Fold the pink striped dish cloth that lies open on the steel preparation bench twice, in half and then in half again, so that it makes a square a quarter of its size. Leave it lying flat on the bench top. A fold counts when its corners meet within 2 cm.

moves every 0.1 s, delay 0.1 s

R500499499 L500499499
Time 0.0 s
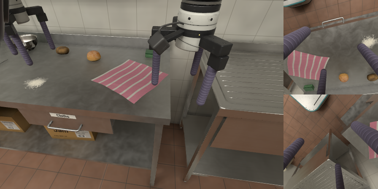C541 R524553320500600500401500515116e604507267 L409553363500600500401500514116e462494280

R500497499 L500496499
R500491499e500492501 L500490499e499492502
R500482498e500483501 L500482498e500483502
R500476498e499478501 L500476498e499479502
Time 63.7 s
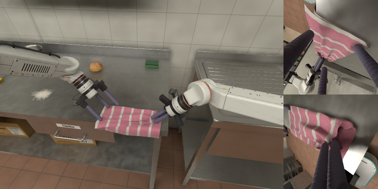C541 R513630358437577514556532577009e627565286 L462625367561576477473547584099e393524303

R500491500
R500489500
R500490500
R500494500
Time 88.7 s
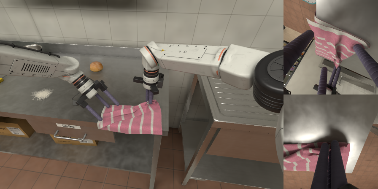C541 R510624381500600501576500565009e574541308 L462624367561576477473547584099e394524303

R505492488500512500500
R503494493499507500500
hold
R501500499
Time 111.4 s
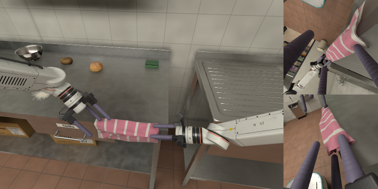C541 R511634343408531523507455589044e616538287 L456625347561576477473547584099e384519289

R502503501490496494497
hold
R501504500496499497500
hold
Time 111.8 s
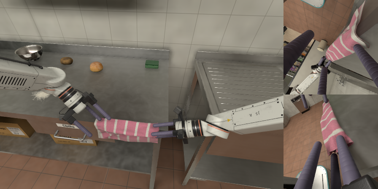C541 R512633344409538515500463593040e611532288 L456625347561576477473547584099e384519289

hold
hold
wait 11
R500504500498501498497
R500504500497501493500
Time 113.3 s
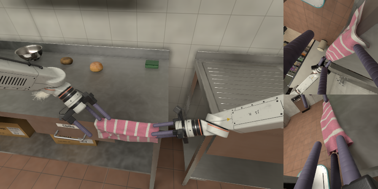C541 R512633344409538515500463593040e610532288 L456625347561576477473547584099e384519289

R500504500496501487495
R500504501495501483500
R500504500494502483497
R500504501492503484500
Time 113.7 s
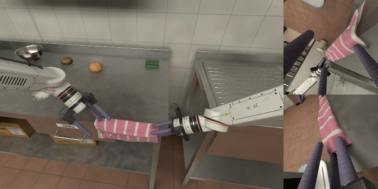C541 R512633345417554514495468595031e597519287 L456625347561576477473547584099e384519289

R500504500491504485497
R500503501491506487500
R500503500491507492500
R499503501492506500500
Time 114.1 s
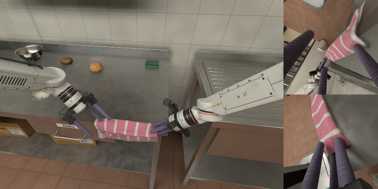C541 R512632345429570512497480598028e581508285 L456625347561576477473547584099e384519289

R499503501494506508500
R499503500494506512500e527520510
R500502499494506514503
R499502498495506515500 L501503498
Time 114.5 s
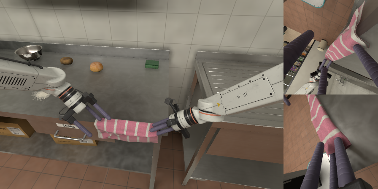C541 R511632346422561513507489599028e592515287 L456625347561576477473547584099e384519289

R499502498495505516506e532531508
R499502498495505515500
R499502499495505514503
R500502498496505513500
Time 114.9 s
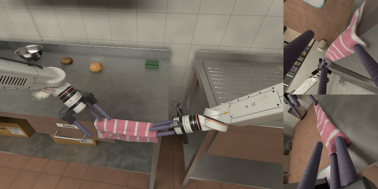C541 R510631345411542516517497599037e606528288 L456625347561576477473547584099e384518289

R500502499497505511500
R500503498497503506500
hold
hold
